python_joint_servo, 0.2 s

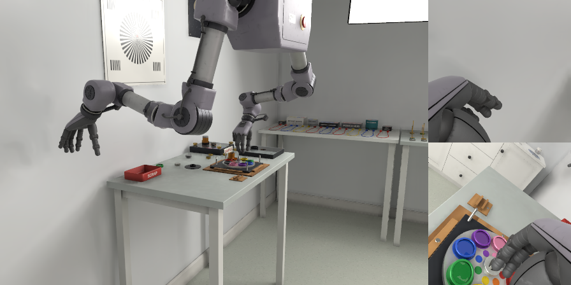R joints -8 41 86 79 -82 -99, 309 -431 81, 0 -1 -100, 1 100 -1, 42, tips 15 18 125, 23 74 125, 5 76 126, -12 41 60, -27 38 55. L joints 5 9 102 8 -70 2, 511 317 190, 0 0 -100, -100 0 0, 96, tips 15 12 123, 26 -105 124, 5 -106 125, -16 -106 122, -40 -102 103. Torso joints 653. Base. Camera -474 1054 434, 53 -83 -19, -84 -54 0
right.servo_j([-0.135, 0.719, 1.495, 1.372, -1.439, -1.719])
right.gripper.move(0.042)
right.move_thumb(0.015, 0.018, 0.125)
right.move_index(0.023, 0.074, 0.125)
right.move_middle(0.005, 0.076, 0.126)
right.move_ring(-0.012, 0.041, 0.060)
right.move_little(-0.027, 0.038, 0.055)
left.servo_j([0.092, 0.153, 1.785, 0.140, -1.229, 0.035])
left.gripper.move(0.096)
left.move_thumb(0.015, 0.012, 0.123)
left.move_index(0.026, -0.105, 0.124)
left.move_middle(0.005, -0.106, 0.125)
left.move_ring(-0.016, -0.106, 0.122)
left.move_little(-0.040, -0.102, 0.103)
torso.move(0.653)
base.move(0.000, 0.000, 0.000)

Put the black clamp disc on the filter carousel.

right.servo_j([-0.145, 0.735, 1.515, 1.389, -1.438, -1.706])
right.gripper.move(0.041)
right.move_thumb(0.015, 0.019, 0.125)
right.move_index(0.023, 0.075, 0.125)
right.move_ring(-0.012, 0.040, 0.065)
right.move_little(-0.027, 0.037, 0.059)
left.servo_j([0.092, 0.153, 1.786, 0.138, -1.229, 0.034])
